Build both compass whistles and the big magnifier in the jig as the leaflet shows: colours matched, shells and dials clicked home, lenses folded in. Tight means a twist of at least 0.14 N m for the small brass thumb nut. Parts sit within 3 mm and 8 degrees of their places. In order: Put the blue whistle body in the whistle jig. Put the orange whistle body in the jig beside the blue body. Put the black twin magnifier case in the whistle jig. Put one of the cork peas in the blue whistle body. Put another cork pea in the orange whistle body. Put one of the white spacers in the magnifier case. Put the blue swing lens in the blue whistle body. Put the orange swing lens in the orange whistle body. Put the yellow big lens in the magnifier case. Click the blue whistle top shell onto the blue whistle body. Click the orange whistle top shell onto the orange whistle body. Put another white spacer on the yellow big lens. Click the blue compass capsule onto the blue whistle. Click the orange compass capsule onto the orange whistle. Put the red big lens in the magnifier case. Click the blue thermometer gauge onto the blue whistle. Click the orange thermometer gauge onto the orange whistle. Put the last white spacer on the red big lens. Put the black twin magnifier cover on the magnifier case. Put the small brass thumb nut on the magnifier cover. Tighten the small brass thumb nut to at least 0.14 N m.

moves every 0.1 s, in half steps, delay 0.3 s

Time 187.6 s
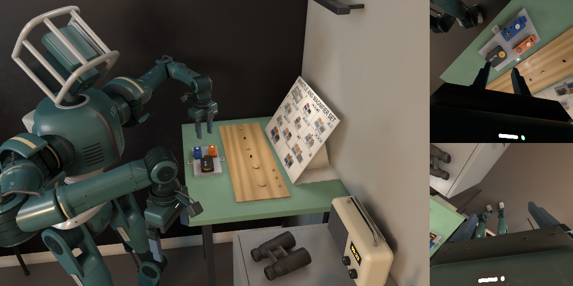C532 R466662407499600500459500409110e396619383 L479686566500600500572500570045e438638629

hold
hold
hold
hold
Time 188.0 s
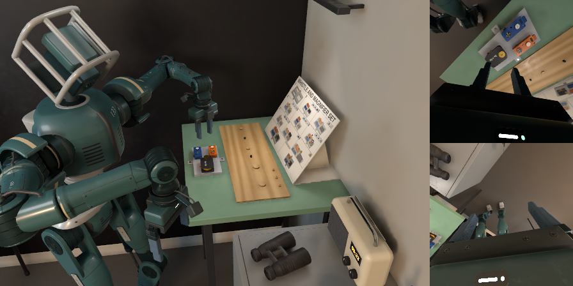C532 R466662407499600500459500409110e396619383 L479686566500600500572500570045e438638629

hold
hold
hold
hold
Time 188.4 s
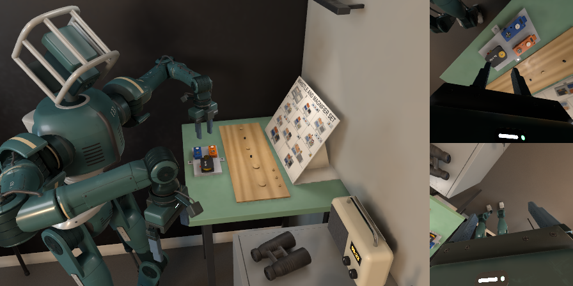C532 R466662407499600500459500409110e396619383 L479686566500600500572500570045e438638629

done
